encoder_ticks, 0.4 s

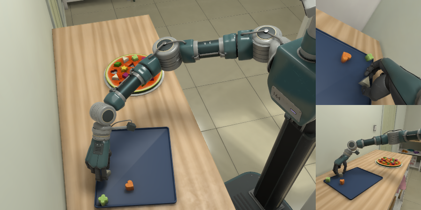R joints 74 37 -88 58 109 -47 -44, 685 -172 35, 0 1 -100, 61 79 0, 28, tips 15 25 124, 24 68 125, 6 68 125, -10 40 66, -22 39 59. Torso joints 741. Base. Camera 803 465 1067, -31 -60 -74, -89 46 0
2895,2472,1044,2706,3289,1515,1547,28,15,25,124,24,68,125,6,68,125,-10,40,66,-22,39,59,741,0,0,2048

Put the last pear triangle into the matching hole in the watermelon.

2895,2472,1044,2706,3289,1515,1548,15,15,30,124,24,61,125,6,61,125,-10,40,66,-21,39,59,741,0,0,2048
